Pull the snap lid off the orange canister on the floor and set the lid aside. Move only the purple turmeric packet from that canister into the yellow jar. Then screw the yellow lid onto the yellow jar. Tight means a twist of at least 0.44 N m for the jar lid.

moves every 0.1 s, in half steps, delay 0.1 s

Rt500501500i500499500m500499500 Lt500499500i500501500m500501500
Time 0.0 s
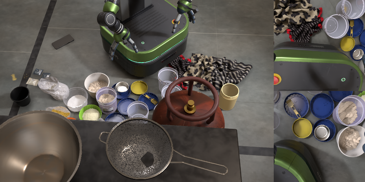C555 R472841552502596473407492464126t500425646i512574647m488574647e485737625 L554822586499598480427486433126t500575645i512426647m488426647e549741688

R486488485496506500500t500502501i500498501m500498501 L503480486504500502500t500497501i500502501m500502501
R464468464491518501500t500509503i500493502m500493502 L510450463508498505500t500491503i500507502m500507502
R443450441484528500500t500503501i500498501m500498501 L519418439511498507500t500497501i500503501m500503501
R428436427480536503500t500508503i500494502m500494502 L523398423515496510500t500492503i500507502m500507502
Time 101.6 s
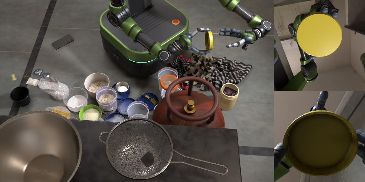C555 R584825557600502508503587450098t500444645i512558646m488559647e466814596 L608825559400501493507474404126t500572645i512429647m488429647e601793629

R500552500e502556499 L498552501e503552498
R500552500e500554500 L500552500e502554499
R498552501e500556500 L500552500e502554499
R498554501e500556500 L500552500e502556499
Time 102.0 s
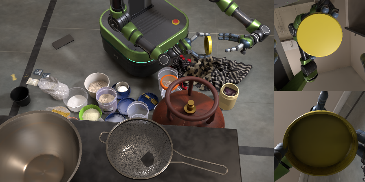C555 R584833557600502508503587450098t500444645i512558646m488559647e466820596 L608833559400501493507474404126t500572645i512429647m488429647e601800628

R498552501e500556500 L498550501e500556500
R500544500e498556501 L498544501e495560503
R500530500e498544501 L498530501e493550504
hold
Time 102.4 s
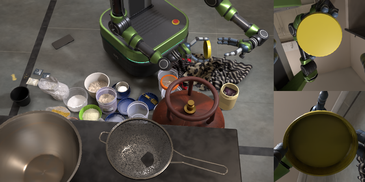C555 R584842557600502508503587450098t500444645i512558646m488559647e466831597 L608842559400501493507474404126t500572645i512429647m488429647e600811629

hold
hold
hold
L471500499
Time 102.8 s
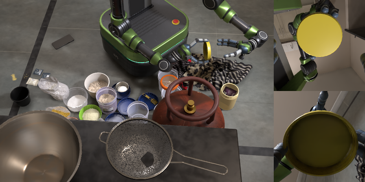C555 R584843557600502508503587450098t500444645i512558646m488559647e466832597 L608843559400501493507474404126t500572645i512429647m488429647e600813629

L443502495t500497500i500503500m500503500
L420504495t500495502i500503501m500503501
L413502495t500498500i500502500m500502500
L421500494499500503500t500495502i500503501m500503501
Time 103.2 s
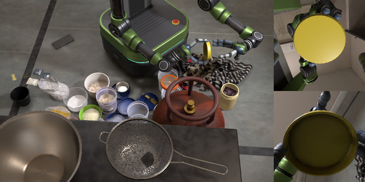C555 R584843557600502508503587450098t500444645i512558646m488559647e466832597 L600843559400501493507474404120t500569646i512432647m488431647e594817632

L431500495t500489502i500507502m500508502
L450500495t500499500i500499500m500501500
L466500497t500497500i500502500m500503500
L480498498t500507498i500497498m500496498
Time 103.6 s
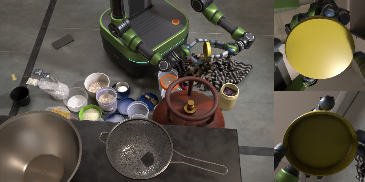C555 R584843557600502508503587450098t500444645i512558646m488559647e466832597 L589843558400500493507474404112t500564647i512434648m488435648e584823636

hold
hold
Lt500498499i500502499m500503499
Li500504500m500505500
Lt500496500i500505500m500505500
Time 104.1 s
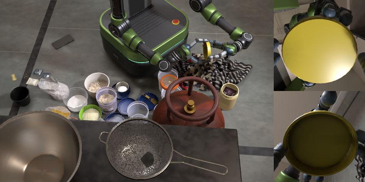C555 R584843557600502508503587450098t500444645i512558646m488559647e466832597 L588843558400500493507474404117t500568646i512434647m488433646e583824637

Lt500495500i500505500m500506500
Lt500495500i500505500m500506500
Li500505500m500506500
Lt500496500i500505500m500506500
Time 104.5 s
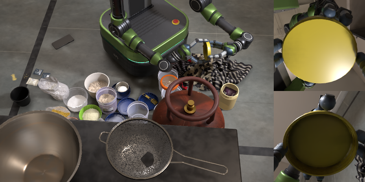C555 R584843557600502508503587450098t500444645i512558646m488559647e466832597 L588843558400500493507474404102t500561646i512441647m488442646e583824637

Lt500501500i500505500m500501500
Lt500494501i500504501m500505501
Lt500483501i500511501m500513501
Lt500472500i500519501m500521501
Lt500472500i500521501m500523501
Lt500472499i500524500m500525500
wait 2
Rt500514501i500488501m500488501
Rt500501500i500500501m500500501
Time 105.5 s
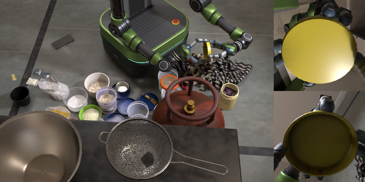C555 R584843557600502508503587450103t500441645i512560647m488562647e466832597 L588843558400500493507474404097t500557645i512443647m488443646e583824637

Rt500498500i500501500m500502500
Rt500497500i500502500m500502500
Rt500497500i500503500m500503500
Rt500491500i500508500m500508500
Rt500489500i500509500m500509500
Rt500492500i500506500m500504500
Ri500502500
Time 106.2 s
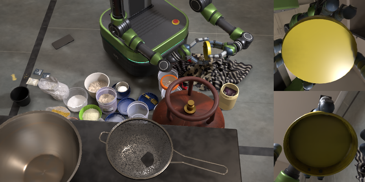C555 R584843557600502508503587450123t500430645i512570647m488569647e466832597 L588843558400500493507474404097t500557645i512443647m488443646e583824637

hold
R484498500
R456498496
R435500493503500501500t500495500i500504500m500505500 L510498501501500497500
R428500490508500502500 L529498501
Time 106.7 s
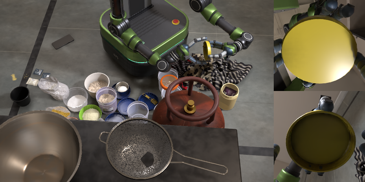C555 R579843557600502508502587451125t500429645i512571647m488570647e463832599 L588843558400500493507474404097t500557645i512443647m488443646e583823637

R442502489516500507500 L546494498504498491500
R461504486524500509500 L553492491506496482500
R484504486533500512500 L551488480509492473500
R502506485541500513500 L545484470511490465500
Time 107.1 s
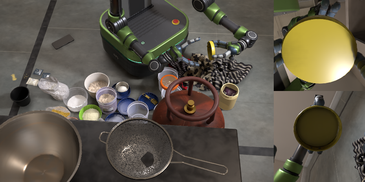C555 R572844555599505509499592461126t500425645i512574646m488574647e461832604 L595843556401508491507476403097t500557645i512443647m488443646e588821635

R512506486544500515500 L539482464515490458500
R519508486547500516500 L536480459515488456500
R521508485545500517500 L533478459517488455500
R521508485545500517500 L531478458516488453500
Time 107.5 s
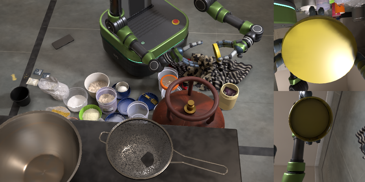C555 R574845552599511511491598484126t500425645i512574646m488574647e461832603 L601841550406531487508482402097t500557645i512443647m488443646e589820633

R521506485545500517500 L531478458516488453500
R523506484547502516500 L530480456516488453500
R523506484547502516500 L531484458516488453500
R523508484545502517500 L529490459516488453500
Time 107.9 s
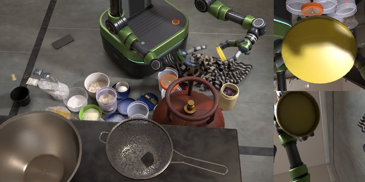C555 R578847550598516515482598510126t500425645i512574646m488574647e461832602 L606839543417554485510488401097t500557645i512443647m488443646e590818630

R521508485543500516500 L530502461516488453500
R521506488540500516500 L527518463516488453500
R517506490533500512500 L524536467518488452500
R512504493527502509500 L523554469518488452500
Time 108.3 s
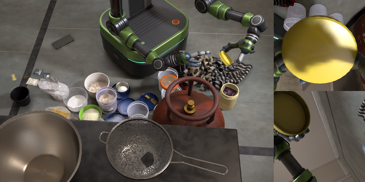C555 R581848548596520519475592529126t500425645i512574646m488574647e462832601 L611840538432572486514493401097t500557645i512443647m488443646e589817627

R508502493518502506500 L523566472518488452500
L521574473516488453500
R502498499504500502500 L519578474516488453500
R500498500 L519578474516488453500
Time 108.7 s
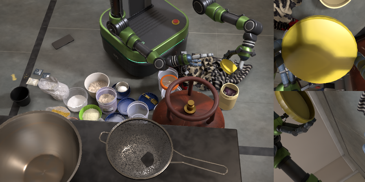C555 R582849547596521520472588538126t500425645i512574646m488574647e463832600 L615853533457590490520499402097t500557645i512443647m488443646e585817624

L519580474516488453500
L520580476516488453500
L520580476516488453500
L517578478513490457500
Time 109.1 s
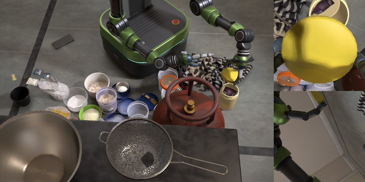C555 R582849547595522520472588538126t500425645i512574646m488574647e463832600 L619866529481598496526502403097t500557645i512443647m488443646e580818621

L514578480511492465500
L510578485508494471500
L506574491
L502568496503498489500
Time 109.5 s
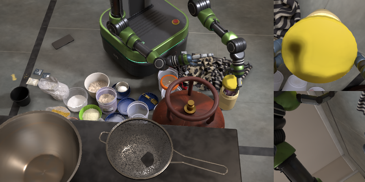C555 R582849547595522520472588538126t500425645i512574646m488574647e463832600 L621878526497600501530502405097t500557645i512443647m488443646e578817619

L502556499
L500542500
L500528500
hold
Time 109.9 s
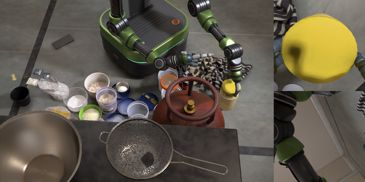C555 R582849547595522520472588538126t500425645i512574646m488574647e463832600 L622886526499600502531502405097t500557645i512443647m488443646e578816618

hold
hold
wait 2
L500502500
L499506498
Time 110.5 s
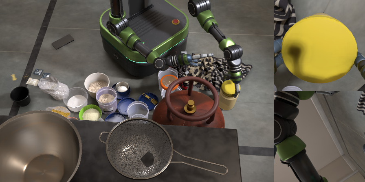C555 R582849547595522520472588538126t500425645i512574646m488574647e463832600 L622887526499600502531502405097t500557645i512443647m488443646e578816618

L499510498
L499512498
L498512501
L498512501
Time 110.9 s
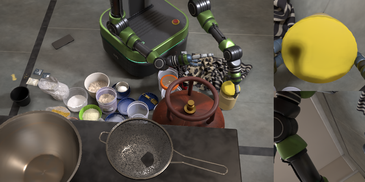C555 R582849547595522520472588538126t500425645i512574646m488574647e463832600 L621889526499600502531502405097t500557645i512443647m488443646e578816617

L500512500
L500512500
L500512500
L500512500
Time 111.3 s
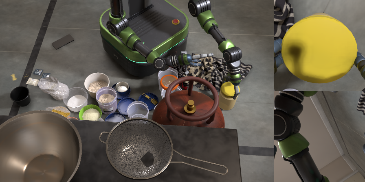C555 R582849547595522520472588538126t500425645i512574646m488574647e463832600 L621891526499600502531502405097t500557645i512443647m488443646e578816617

L500512500
L500512500
hold
L499498503
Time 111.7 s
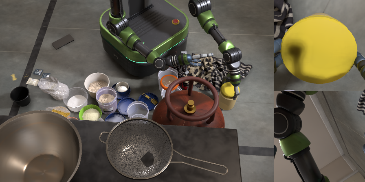C555 R582848547595522520472588538126t500425645i512574646m488574647e463832600 L621892525499600502531502405097t500556645i512442646m488443646e579815616

L499498503
hold
hold
hold
hold
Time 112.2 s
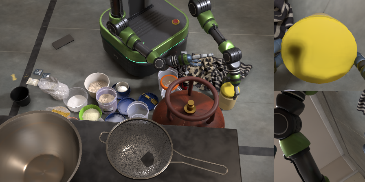C555 R582849547595522520472588538126t500425645i512574646m488574647e463832600 L621892526499600502531502405097t500557645i512442646m488443646e579815616

L499500503500510500500
L499502503500532500500
L499502503500554500500
L500504500500568500500
L500504500500574500500
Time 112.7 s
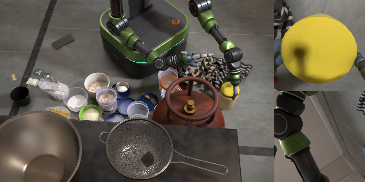C555 R582848547595522520472588538126t500425645i512574646m488574647e463832600 L621892526500600502514502401097t500557645i512442646m488443646e580814616

L499504498498578501500
L498504501498578501500
L498504501498578501500
L498504501498568501500
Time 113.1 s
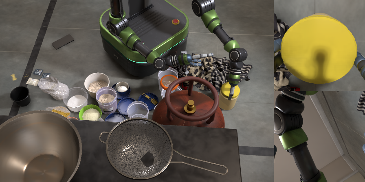C555 R582848547595522520472588538126t500425645i512574646m488574647e463832600 L622892526501600502473502404097t500557645i512442646m488443646e585810612

L498504501498546501500
hold
hold
hold
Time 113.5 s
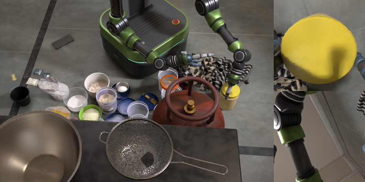C555 R582849547595522520472588538126t500425645i512574646m488574647e463832600 L622892526501600502451502413097t500556645i512442646m488443646e588807610

L498502501500502500500
hold
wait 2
L498480501
L498454501497500499500
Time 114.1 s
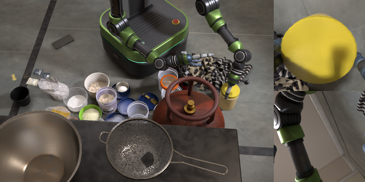C555 R582848547595522520472588538126t500425645i512574646m488574647e463832600 L622892526502600502450502413097t500556645i512442646m488443646e587807610

L498420501495500499500
L498394501491500496500
L499376505490500495500
L496370512486500492500
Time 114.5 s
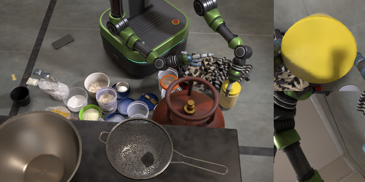C555 R582848547595522520472588538126t500425645i512574646m488574647e463832600 L621883526502600499450500413097t500557645i512442646m488443646e585811614

L491378524479500489500
L484394540473500486500
L475420559465500484500
L467440574460500480500
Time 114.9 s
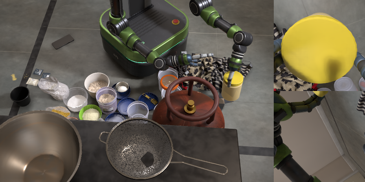C555 R582849547595522520472588538126t500425645i512574646m488574647e463832600 L620862529509599487450493414097t500557645i512442646m488443646e578821627

L463456586456500478500
L462462591453500477500
L461466594453500477500
L461468594453502477500
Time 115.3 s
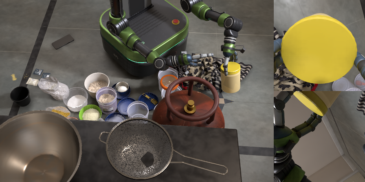C555 R582848547595522520472588538126t500425645i512574646m488574647e463832600 L615855542519591464448478417097t500557645i512442646m488443646e565831649

L461470594453500477500
R503500501 L459470595452500475500
R522504505 L461470594452500475500
R542510512 L461470594452500475500
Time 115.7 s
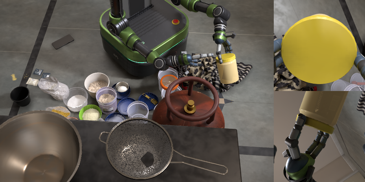C555 R582849547595522520472588538126t500425645i512574646m488574647e463832600 L609850556529576442444464425097t500557645i512442646m488443646e549832671

R551510514 L464472587456500478500
R544510511 L468476578460498480500
R529506508 L475480562466498483500
L481484546474498488500
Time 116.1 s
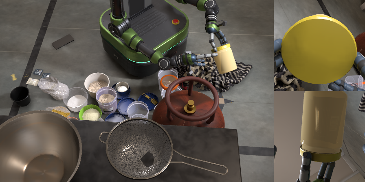C555 R589850548596522520472588538126t500425645i512574646m488574647e466832597 L605846568536559427439455434097t500557645i512442646m488443646e537829683

hold
L495494515
R500498500
L499498503499500498500
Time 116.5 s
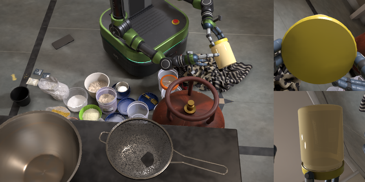C555 R590851549595522520472588538126t500425645i512574646m488574647e467833596 L602844573539548422438451439097t500556645i512442646m488443646e530826688

hold
hold
R526504505
R554510512t500505500i500495500m500496500
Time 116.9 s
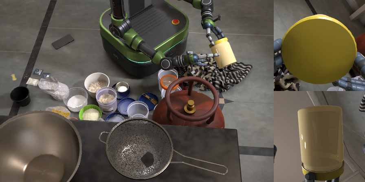C555 R591851549595522520472588538126t500425645i512574646m488574647e467833596 L602844574539548422437451439097t500556645i512442646m488443646e530826688

R578516516t500504502i500497501m500497501
R582518520t500513504i500491503m500491503
R577516519t500501500i500499500m500501500
R566514516t500509502i500493502m500494502
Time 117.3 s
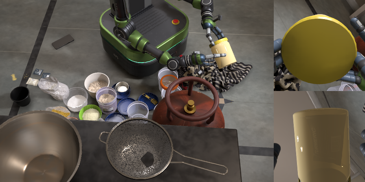C555 R603853551596522520472588538116t500434648i512567648m488568649e475832590 L602844573539548422438451439097t500556645i512442646m488443646e530826688

R549510512t500514502i500488502m500489502
R536508509t500497499i500502499m500503499
Rt500502500i500498500m500499500
R511500503t500489496i500508497m500506497
